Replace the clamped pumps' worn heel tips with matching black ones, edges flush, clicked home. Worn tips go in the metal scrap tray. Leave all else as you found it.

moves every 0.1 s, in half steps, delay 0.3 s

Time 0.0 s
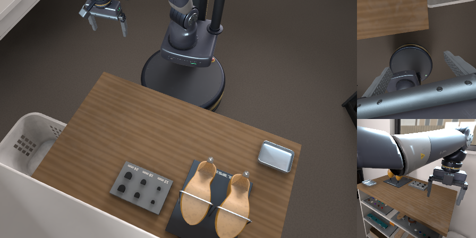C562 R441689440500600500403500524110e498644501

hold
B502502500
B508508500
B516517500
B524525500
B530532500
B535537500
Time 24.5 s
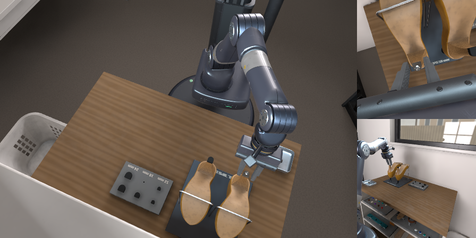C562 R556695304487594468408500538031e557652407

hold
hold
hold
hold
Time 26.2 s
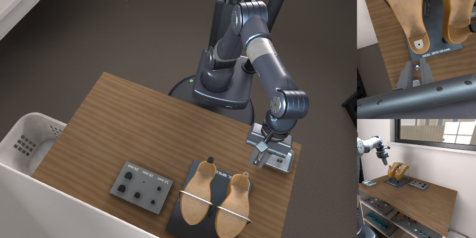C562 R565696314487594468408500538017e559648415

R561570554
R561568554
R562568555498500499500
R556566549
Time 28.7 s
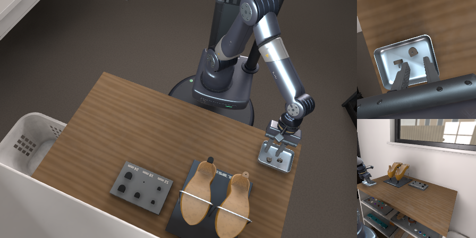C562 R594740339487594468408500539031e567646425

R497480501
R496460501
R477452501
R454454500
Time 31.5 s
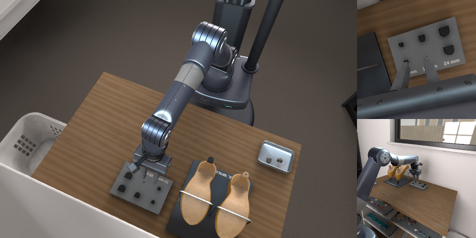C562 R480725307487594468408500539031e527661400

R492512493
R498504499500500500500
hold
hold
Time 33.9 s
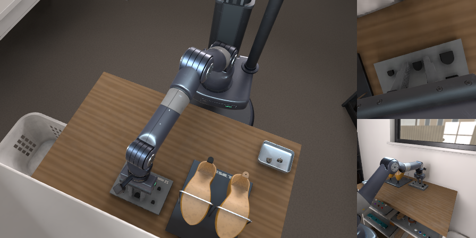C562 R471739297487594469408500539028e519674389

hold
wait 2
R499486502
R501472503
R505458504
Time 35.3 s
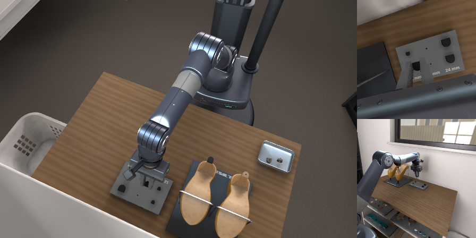C562 R483716303486594468408500539017e526664396

R578428526
R584432518
R591438510
R596452501
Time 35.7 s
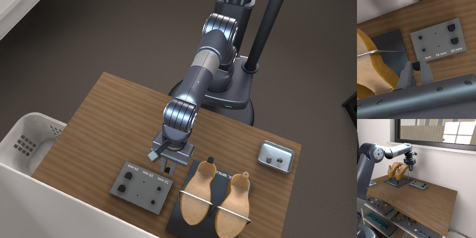C562 R500700309486593467408500539017e536654406

R599466491
R605476485501498498500
R606484483
R606490483501500498500
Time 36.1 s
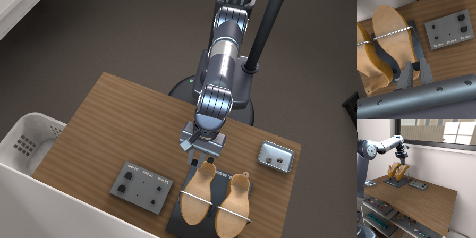C562 R520688310486593467408500539017e544651410

R601494485
R585508489
R563524492
R534530498
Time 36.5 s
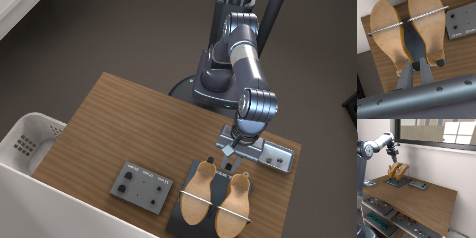C562 R544685306486594468408500539017e552652407

R515528500
R504516501
hold
hold
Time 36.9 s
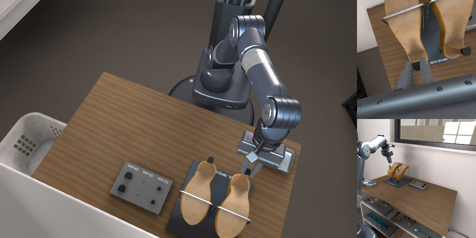C562 R556690304487594468408500539017e557653405

hold
hold
hold
R497500501
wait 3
R499500504502500501500
R499502504501500503500
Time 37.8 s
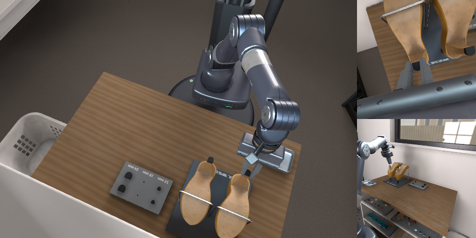C562 R556692304487594468408500539017e557653406

R497504501
R497504501
R497506501
R499504502
hold
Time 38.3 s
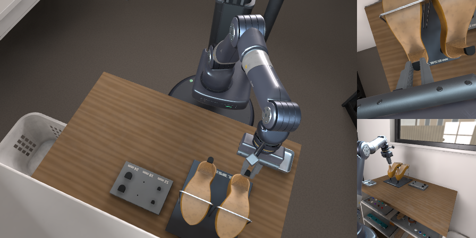C562 R556692304486594469408499539017e557653406

R497502501
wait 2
R499506504
R499512504
R499516504500500500500
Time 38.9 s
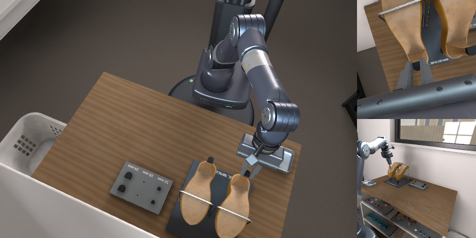C562 R556693304486594469408499539017e557653406

R498518506
R500520506
R500524506
hold
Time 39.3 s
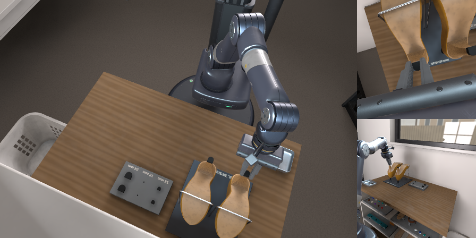C562 R556694304486593467408500539017e557652407

R500518506
R499514504
R499508504
R497502501
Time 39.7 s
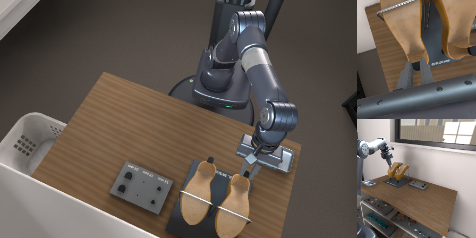C562 R556695304486593466408500539017e557651408

R497498501
R497496501
hold
hold
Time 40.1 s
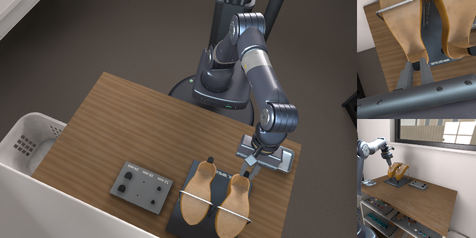C562 R556695304486594468408499539017e557652407

R497496501500500500514
hold
hold
hold
hold
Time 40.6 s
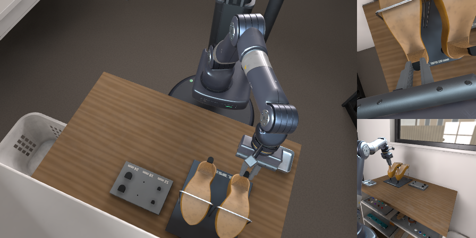C562 R556695304486594469408499539017e557652406

hold
R499482502
R499460504500500500540
R502436507500500500540
R503418509500500500540
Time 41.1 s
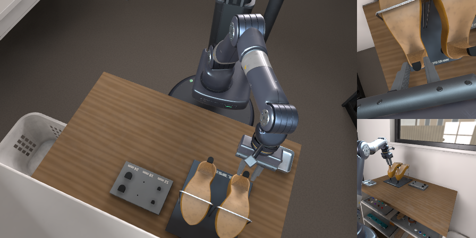C562 R556695304486594469408499539031e557652406

R504414514498500499540
R504422514500500500540
R503438511500500500540
R502462507500500500540
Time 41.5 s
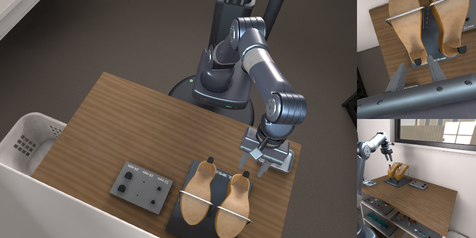C562 R556682305486594469408499538048e557654404

R500482506500500500534
R499494504
hold
hold
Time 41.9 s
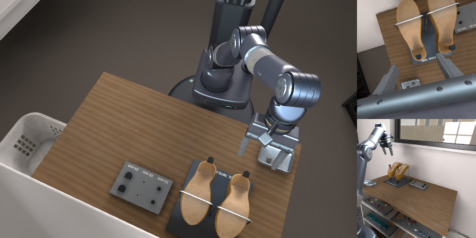C562 R557669307486594468408499538084e558657398

hold
hold
hold
hold
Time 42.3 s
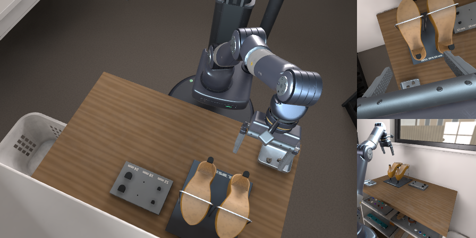C562 R557668307486594468408499538109e558658398

hold
hold
hold
hold
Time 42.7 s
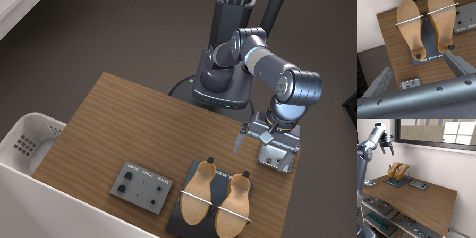C562 R557668307486594468408499538109e558658398

hold
hold
hold
hold
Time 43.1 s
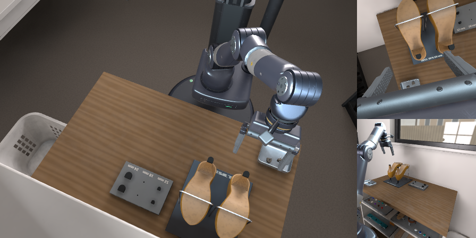C562 R557668307486594468408499538109e558658398

done
